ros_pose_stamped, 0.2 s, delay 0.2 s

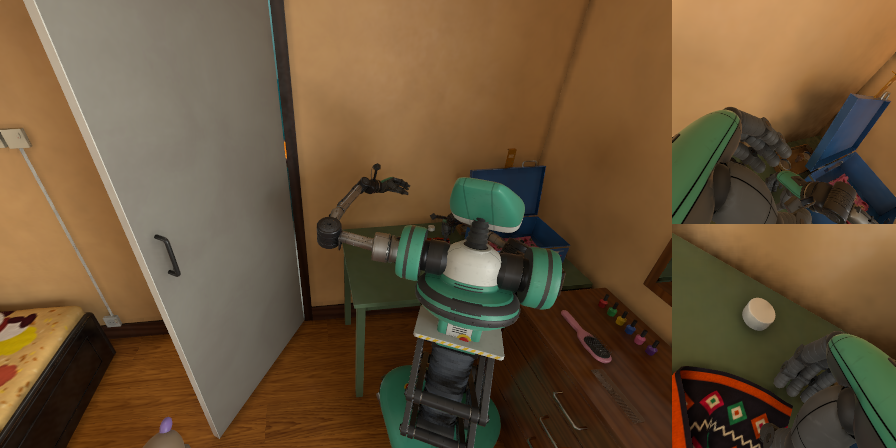R 669 110 29, 1 0 -100, 98 20 1, 35, tips 15 22 124, 21 72 125, 4 72 126, -12 72 122, -28 74 109. L 509 310 350, 11 -93 -34, -99 -12 0, 50, tips 15 -14 124, 21 -79 125, 4 -79 125, -13 -80 122, -27 -82 109. Base. Camera -916 87 1080, 78 32 -54, 36 -93 -3
right_pose: {position: {x: 0.6693, y: 0.1101, z: 0.0286}, orientation: {x: 0.632, y: 0.775, z: 0.001, w: 0.003}}
right_gripper: {position: 0.0348}
right_thumb: {thumb_x: 0.0151, thumb_y: 0.0222, thumb_z: 0.1245}
right_index: {index_x: 0.0214, index_y: 0.0720, index_z: 0.1254}
right_middle: {middle_x: 0.0040, middle_y: 0.0719, middle_z: 0.1256}
right_ring: {ring_x: -0.0124, ring_y: 0.0720, ring_z: 0.1216}
right_little: {little_x: -0.0275, little_y: 0.0740, little_z: 0.1093}
left_pose: {position: {x: 0.5092, y: 0.3101, z: 0.3504}, orientation: {x: 0.614, y: -0.543, z: 0.427, w: 0.382}}
left_gripper: {position: 0.0502}
left_thumb: {thumb_x: 0.0150, thumb_y: -0.0139, thumb_z: 0.1241}
left_index: {index_x: 0.0209, index_y: -0.0793, index_z: 0.1253}
left_middle: {middle_x: 0.0044, middle_y: -0.0790, middle_z: 0.1253}
left_ring: {ring_x: -0.0125, ring_y: -0.0796, ring_z: 0.1215}
left_little: {little_x: -0.0275, little_y: -0.0817, little_z: 0.1090}
base: {forward: 0.0000, left: 0.0000, turn_left: 0.000}

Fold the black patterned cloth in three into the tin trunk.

right_pose: {position: {x: 0.6703, y: 0.1095, z: 0.0167}, orientation: {x: 0.632, y: 0.775, z: -0.005, w: -0.003}}
right_gripper: {position: 0.0355}
right_thumb: {thumb_x: 0.0154, thumb_y: 0.0219, thumb_z: 0.1245}
right_ring: {ring_x: -0.0123, ring_y: 0.0717, ring_z: 0.1215}
right_little: {little_x: -0.0276, little_y: 0.0742, little_z: 0.1093}
left_pose: {position: {x: 0.5093, y: 0.3101, z: 0.3502}, orientation: {x: 0.614, y: -0.543, z: 0.427, w: 0.382}}
left_thumb: {thumb_x: 0.0151, thumb_y: -0.0137, thumb_z: 0.1246}
left_index: {index_x: 0.0213, index_y: -0.0788, index_z: 0.1257}
left_middle: {middle_x: 0.0044, middle_y: -0.0791, middle_z: 0.1253}
left_ring: {ring_x: -0.0125, ring_y: -0.0797, ring_z: 0.1216}
left_little: {little_x: -0.0272, little_y: -0.0816, little_z: 0.1097}
